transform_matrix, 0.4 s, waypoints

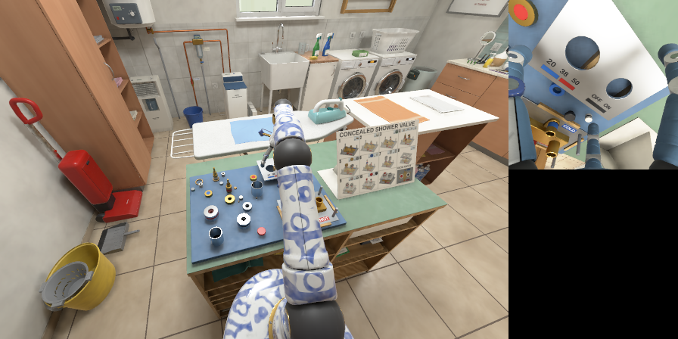R 661 -148 106, 0 0 -100, 27 -96 0, 142, tips 0 -81 147, 73 42 145, -70 40 146. Base. Camera 20 131 686, 71 -18 -68, -25 -97 0
matrix: 0.963 0.269 0.003 0.661 0.269 -0.963 -0.001 -0.148 0.003 0.002 -1.000 0.106; gripper: 0.142; thumb: 0.000 -0.081 0.147; index: 0.073 0.042 0.145; middle: -0.070 0.040 0.146
base: 0.000 0.000 0.000

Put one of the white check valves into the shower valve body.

matrix: 0.857 0.515 -0.003 0.635 0.515 -0.857 0.000 -0.170 -0.003 -0.002 -1.000 0.127; gripper: 0.120; thumb: 0.000 -0.073 0.147; index: 0.056 0.032 0.147; middle: -0.054 0.031 0.147
